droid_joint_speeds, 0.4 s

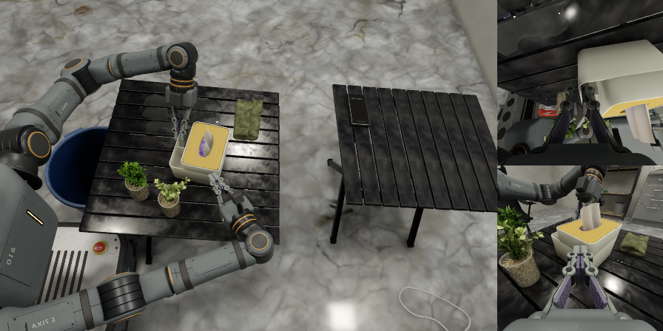R joints 67 -23 27 73 -101 94, 524 208 598, -50 85 -15, 86 51 0, 0. L joints 21 74 98 112 -108 94, 417 366 575, -5 -54 -84, 96 -26 11, 4. Torso joints 190. Camera 540 -233 1470, 8 49 -87, 100 -1 8

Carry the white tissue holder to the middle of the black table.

[-0.02, 0.00, 0.00, -0.01, 0.00, -0.01, 1.00, -0.20, 0.25, -0.02, 0.19, 0.19, -0.15, 1.00, 0.000]
